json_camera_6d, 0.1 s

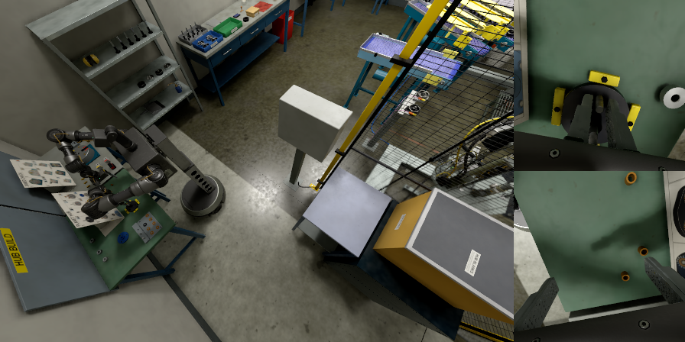R -1269 93 1487, 9 42 90, -64 71 -27, 110. L -1101 275 1472, 9 43 90, 64 -72 28, 18. Base. Camera 2245, -9 -43 -90
{"right": {"position": [-1.269, 0.093, 1.487], "rotation": [0.760, 0.557, -0.334, -0.644, 0.714, -0.274], "gripper": 0.110}, "left": {"position": [-1.101, 0.275, 1.472], "rotation": [-0.763, -0.552, 0.337, 0.641, -0.716, 0.277], "gripper": 0.018}, "base": [0.000, 0.000, 0.000]}

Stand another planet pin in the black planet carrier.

{"right": {"position": [-1.269, 0.092, 1.487], "rotation": [0.760, 0.557, -0.334, -0.644, 0.714, -0.274], "gripper": 0.110}, "left": {"position": [-1.101, 0.272, 1.467], "rotation": [-0.763, -0.552, 0.337, 0.641, -0.716, 0.277], "gripper": 0.023}, "base": [0.000, 0.000, 0.000]}
